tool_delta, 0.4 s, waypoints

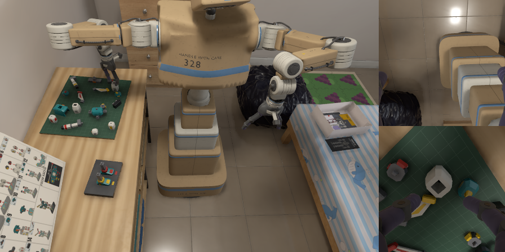R -357 923 1005, 0 100 -1, 71 0 -70, 49, tips 0 -33 146, 0 33 147. L 355 787 620, 0 100 0, -100 0 -6, 126, tips 0 75 146, 0 -74 147. Base. Camera 1784, 5 79 61, 100 -7 0

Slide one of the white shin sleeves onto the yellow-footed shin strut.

R510495501500500501501t500500500i500500500 L501500500 B500500500
